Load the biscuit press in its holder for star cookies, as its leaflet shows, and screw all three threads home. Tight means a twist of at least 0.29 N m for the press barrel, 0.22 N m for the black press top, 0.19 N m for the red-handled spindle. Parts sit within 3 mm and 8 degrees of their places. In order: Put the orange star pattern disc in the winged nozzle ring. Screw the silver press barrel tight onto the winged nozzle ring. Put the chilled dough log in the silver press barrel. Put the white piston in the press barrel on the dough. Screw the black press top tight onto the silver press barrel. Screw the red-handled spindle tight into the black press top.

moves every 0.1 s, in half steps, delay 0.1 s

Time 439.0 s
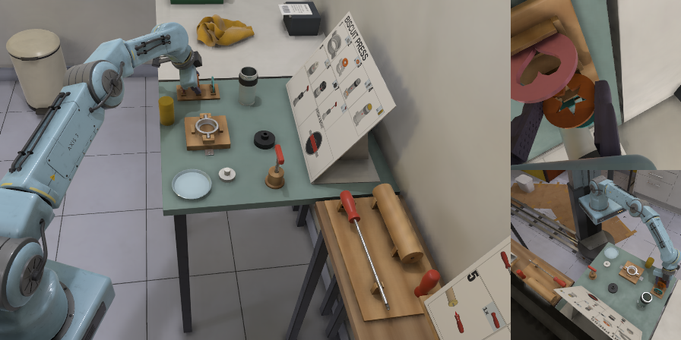C548 R470711536530586541482463591049e428649439

R499444465493458505500
R500450452490444505500
R499466443486434507500
R499476438485428508500
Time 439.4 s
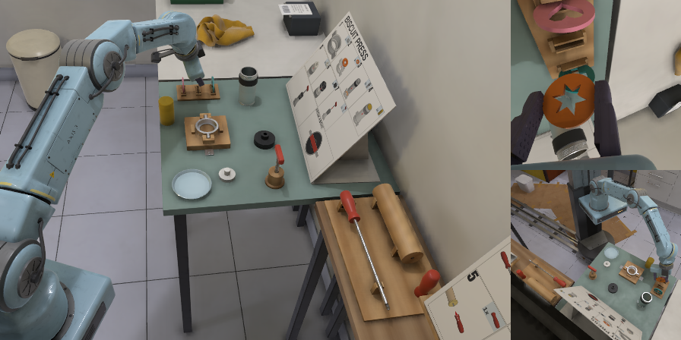C548 R470700528513589544454466582049e436630431

R502484435482424505500
R502490432478422504500
R504500429472418502500
R507504426470414498500
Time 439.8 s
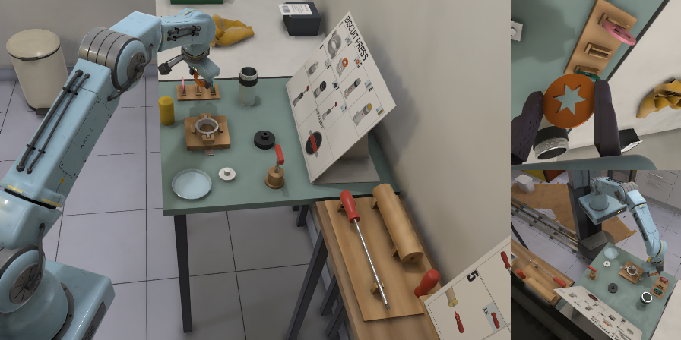C548 R470697515491594533420473554049e446626425

R511506424470412492500
R514508424470414489500
R515510428469414483500
R519512434468414479500
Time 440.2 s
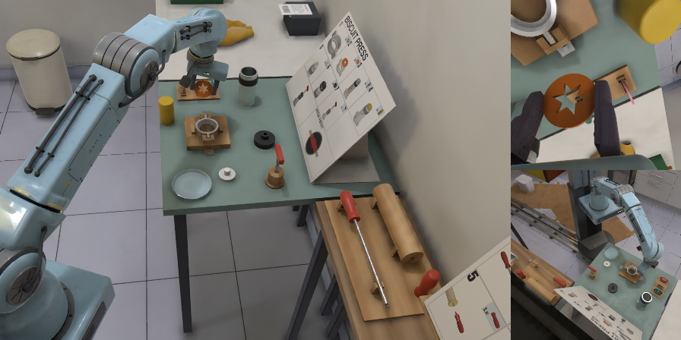C548 R472697497485599500402485491049e450627424

R519514442464416474500
R521518449461418468500
R522520458464418460500
R523518465466420454500
